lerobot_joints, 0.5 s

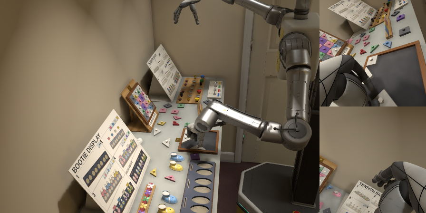R joints 103 43 -55 88 -109 98 -117, 624 -11 519, 5 0 -100, 100 0 5, 104, tips 9 -10 133, 25 112 135, 7 113 135, -11 113 131. L joints -9 54 4 115 78 -67 -38, 462 438 41, 4 -5 -100, -63 77 -6, 9, tips 17 -33 122, 18 -69 124, 7 -47 76, -11 -44 68. Torso joints 768. Camera 195 1583 880, 32 -82 -47, -94 -33 -6
{"right_j1.pos": 102.7, "right_j2.pos": 42.7, "right_j3.pos": -55.3, "right_j4.pos": 88.1, "right_j5.pos": -109.5, "right_j6.pos": 98.0, "right_j7.pos": -116.8, "right_grip.pos": 100, "right_thumb_x.pos": 8.8, "right_thumb_y.pos": -9.9, "right_thumb_z.pos": 133.1, "right_index_x.pos": 24.9, "right_index_y.pos": 112.2, "right_index_z.pos": 134.9, "right_middle_x.pos": 6.5, "right_middle_y.pos": 112.7, "right_middle_z.pos": 135.3, "right_ring_x.pos": -11.4, "right_ring_y.pos": 113.1, "right_ring_z.pos": 131.4, "left_j1.pos": -8.6, "left_j2.pos": 53.5, "left_j3.pos": 3.7, "left_j4.pos": 115.4, "left_j5.pos": 78.4, "left_j6.pos": -66.6, "left_j7.pos": -37.9, "left_grip.pos": 9, "left_thumb_x.pos": 16.7, "left_thumb_y.pos": -32.5, "left_thumb_z.pos": 122.4, "left_index_x.pos": 18.1, "left_index_y.pos": -68.6, "left_index_z.pos": 124.2, "left_middle_x.pos": 6.8, "left_middle_y.pos": -46.8, "left_middle_z.pos": 76.0, "left_ring_x.pos": -11.2, "left_ring_y.pos": -44.3, "left_ring_z.pos": 67.9, "t1.pos": 767.9}

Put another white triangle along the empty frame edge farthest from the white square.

{"right_j1.pos": 102.7, "right_j2.pos": 42.8, "right_j3.pos": -55.3, "right_j4.pos": 88.1, "right_j5.pos": -109.5, "right_j6.pos": 98.1, "right_j7.pos": -116.8, "right_grip.pos": 100, "right_thumb_x.pos": 8.8, "right_thumb_y.pos": -9.9, "right_thumb_z.pos": 133.1, "right_index_x.pos": 24.9, "right_index_y.pos": 112.2, "right_index_z.pos": 134.9, "right_middle_x.pos": 6.5, "right_middle_y.pos": 112.7, "right_middle_z.pos": 135.4, "right_ring_x.pos": -11.4, "right_ring_y.pos": 113.0, "right_ring_z.pos": 131.4, "left_j1.pos": 6.9, "left_j2.pos": 51.8, "left_j3.pos": -3.6, "left_j4.pos": 105.5, "left_j5.pos": 72.6, "left_j6.pos": -67.1, "left_j7.pos": -29.1, "left_grip.pos": 14, "left_thumb_x.pos": 16.3, "left_thumb_y.pos": -29.1, "left_thumb_z.pos": 122.5, "left_index_x.pos": 17.7, "left_index_y.pos": -72.5, "left_index_z.pos": 124.1, "left_middle_x.pos": 6.8, "left_middle_y.pos": -46.8, "left_middle_z.pos": 79.3, "left_ring_x.pos": -11.2, "left_ring_y.pos": -43.4, "left_ring_z.pos": 70.9, "t1.pos": 767.8}
